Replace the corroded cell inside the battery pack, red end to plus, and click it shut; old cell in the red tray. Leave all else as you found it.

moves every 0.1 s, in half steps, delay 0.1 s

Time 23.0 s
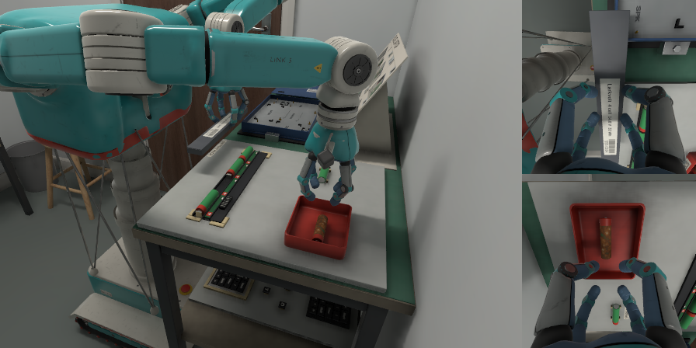C532 R531578365501600500455500589041t500473624i528500623m500527623r473500623e459520350 L479577444499600500589501545047t500532623i529500622m500472623r467500623e510500506

R518500596 Lt499468484i464508477m492536477r544507472
R518502596499500498500 Lt499468484i464508477m492535477r544507472
R517504595 Lt499468484i464508477m492535477r544507472
R515510585 Lt499468484i464508477m492535477r544507472
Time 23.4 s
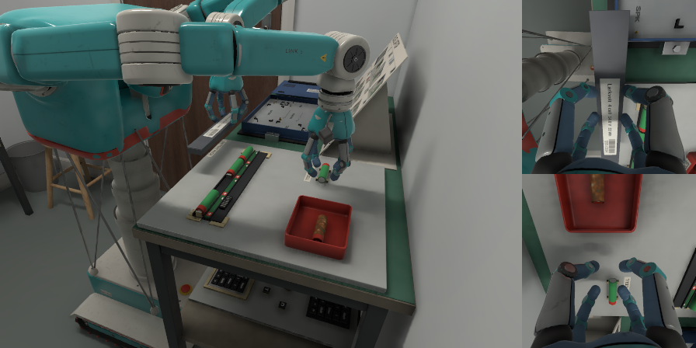C532 R535579386502600499455502589041t500473624i528500623m500527623r473500623e465521361 L479577444499600500589501545047t500532623i529500622m500472623r467500623e510500506

R510520567 Lt499468484i464508477m492535477r544508472
R507522549 Lt499468484i464508477m492535477r544508472
R506520530 Lt499468484i464508477m492535477r544508472
R503514518499502498500e505504517 Lt499468484i464508477m492535477r544508472
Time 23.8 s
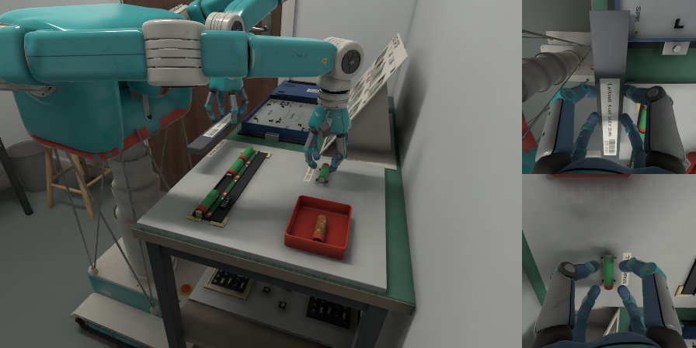C532 R538584399502600499455502589041t500473624i528500623m500527623r473500623e469524373 L479577444499600500589501545047t500532623i529500622m500472622r467500623e510500506

R500508511 Lt499468484i464508477m492535477r544508472
Lt499468484i464508477m492535477r544508472
Lt499468484i464508477m492535477r544508472
Lt499468484i464508478m492535478r544508472
R498498501 Lt499468484i464509478m492535478r544508472
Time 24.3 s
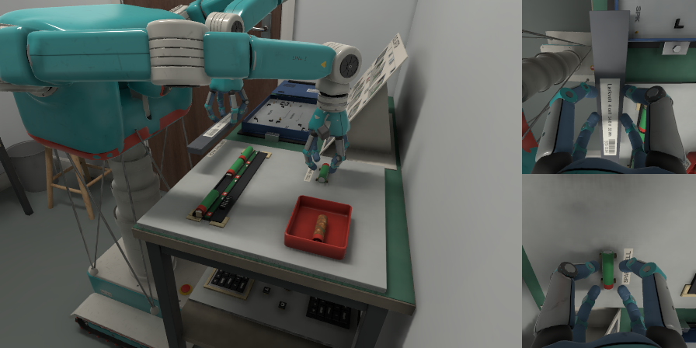C532 R538586401503600499456502590041t500473624i528500623m500527623r473500623e469525376 L479577444499600500589501545047t500532623i529500622m500472622r467500623e510500506

Lt499468484i464509478m492535478r544508472
Lt499468484i464509478m492535478r544508472
R498496501 Lt499468484i464509478m492535478r544508472
Lt499468484i464509478m492535478r544508472
Lt499468484i464509478m492535478r544508472
R500500500 Lt499468484i464509478m492535478r544508472
R503508501502498499500 Lt499468484i465509478m492535478r544508472
R501512502 Lt499468484i465509478m492535478r544508472
R498512501 Lt499468484i465509478m492535478r544508472
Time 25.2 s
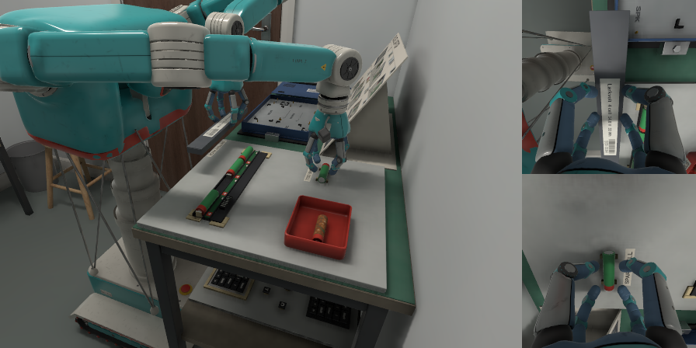C532 R539587401503600500455502589041t500473624i528500623m500527623r473500623e469526376 L479577444499600500589501545047t500532623i529500622m500472622r467500623e510500506

R498510501499500498500 Lt499468484i465509478m492535478r544508472
R498510501 Lt499468484i465509478m492535478r544508472
R500506500 Lt499468484i465509478m492535478r544508472
Lt499468484i465509478m492535478r544508472
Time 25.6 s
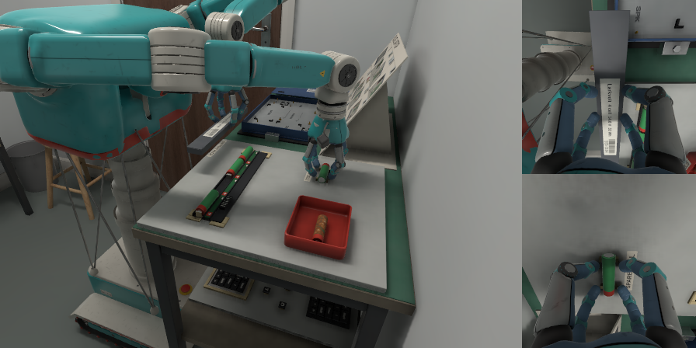C532 R539590401503600499455502589041t500473624i528500623m500527623r473500623e469528375 L479577444499600500589501545047t500532623i529500622m500472622r467500623e510500506

Lt499468484i465509478m491534478r544508472
Lt499468484i465509478m491534478r544508472
Rt500510500i491500500m500492500r509500500 Lt499468484i465509478m491534478r544508472
Rt500513500i488500500m500488500r512500500 Lt499468484i465509478m491534478r544508472
Rt500514500i487500500m500488500r513500500 Lt499468484i465509478m491534478r544508472
Rt500505499m500500499 Lt499468484i465509478m491534479r544508472
